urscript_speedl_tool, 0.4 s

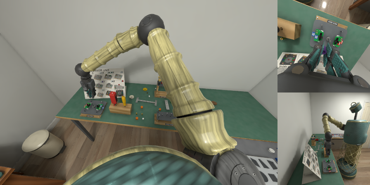R -383 544 539, -7 100 0, -99 -7 12, 10. Base. Head -24 44. Camera 724, 0 69 72, 100 0 0

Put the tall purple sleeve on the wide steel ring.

speedl(in_tool([0.028, 0.066, 0.113, 0.00, 0.00, 0.00]), a=5)
rq_move(254)
set_base([0.000, 0.000, 0.000])
set_head([0.00, 0.00])
